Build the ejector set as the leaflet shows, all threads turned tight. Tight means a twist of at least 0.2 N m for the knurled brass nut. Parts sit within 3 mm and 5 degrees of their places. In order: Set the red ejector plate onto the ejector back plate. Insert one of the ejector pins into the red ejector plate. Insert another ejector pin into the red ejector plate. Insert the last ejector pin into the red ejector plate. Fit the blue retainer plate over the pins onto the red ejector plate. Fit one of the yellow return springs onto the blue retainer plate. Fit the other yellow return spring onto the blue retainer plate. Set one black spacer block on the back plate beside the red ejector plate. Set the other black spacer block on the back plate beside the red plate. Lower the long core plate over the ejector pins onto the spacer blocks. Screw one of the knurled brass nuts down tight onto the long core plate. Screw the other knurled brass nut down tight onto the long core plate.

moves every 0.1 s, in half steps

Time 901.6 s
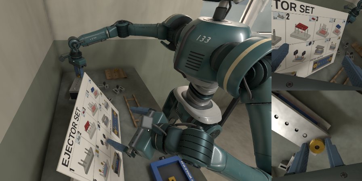C536 R417623449500600499413501548034e485550475 L493585319428540557550473582110e598600284

R500500500500388500500
R500500500500388500500
R500500500500386500500
R499500502502386501500
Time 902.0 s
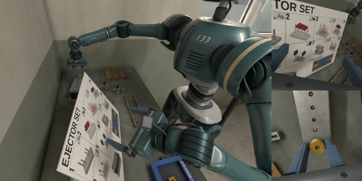C536 R417622449500600498402500479034e485550475 L493585319428540557550473582110e598600284

R500500500502386501500
R500500500500386500500
R500500500501386498500
R500500500500388500500
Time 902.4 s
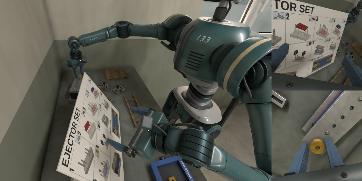C536 R417622450500600499449499414034e485551475 L493585319428540557550473582110e598600284

R500500497500388500500
R500500500502394501500
R500500500502432501500
R499500502500474500500
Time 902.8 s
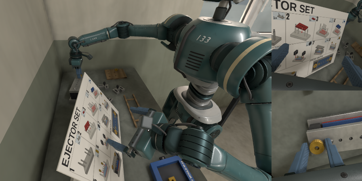C536 R417622450500600499517499401034e485551475 L493585319428540557550473582110e598600284

R500500500
R501500498500500500466
hold
R499500502
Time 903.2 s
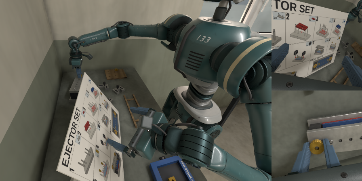C536 R417622449500600499518498402026e485551476 L493585319428540557550473582110e598600284

hold
R500500500500508500500
R500500500500546500500e498492499
R500500500500588500500
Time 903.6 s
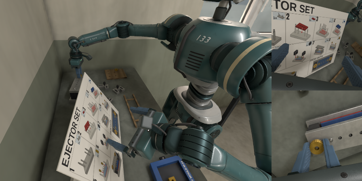C536 R417622449500600499496499400026e485551475 L493585319428540557550473582110e598600284

R500500500500608500500
R499500502498612499500
R499500502498614499500
R499500502500614500500
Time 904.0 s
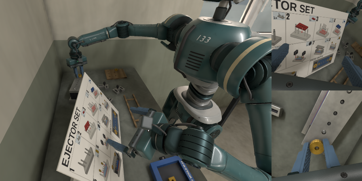C536 R417623449501600499424500435026e485550475 L493585319428540557550473582110e598600284

R500500503500614500500
R500500503500614500500
R500500503500614500500
R500500503500614500500e500492500
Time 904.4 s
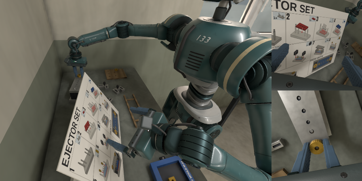C536 R416623449501600499401501511026e485551475 L493585319428540557550473582110e598600284

R502500504500614500500
R502500504500614500500
R502502504500614500500
R503502502500614500500
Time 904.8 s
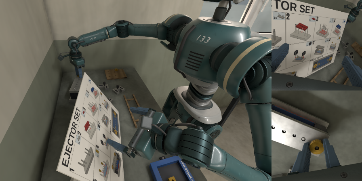C536 R416623449500600499441501580026e485550475 L493585319428540557550473582110e598600284

R503502502500614500500
R503502502498612499500
R503502502498612499500
R504502501498614499500
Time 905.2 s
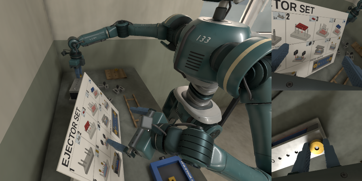C536 R416623449500600499518501598026e485550475 L493585319428540557550473582110e598600284

R504502501498614499500
R504502501498614499500e500490500
R504502501498614499500
R504502501498614499500
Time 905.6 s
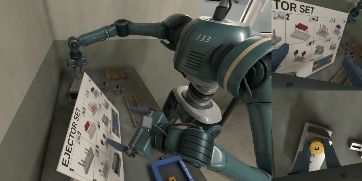C536 R416623450500600499585501553026e485548474 L493585319428540557550473582110e599599284

R503502500498612499500
R503502500498612499500
R503502500498614499500
R503502500498614499500
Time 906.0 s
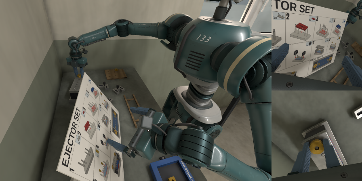C536 R416623450500600499597500474026e485548474 L493585319428540557550473582110e599599284

R503502500498614499500
R503502500498606499500
R500502500498568499500
R500502500500526500500
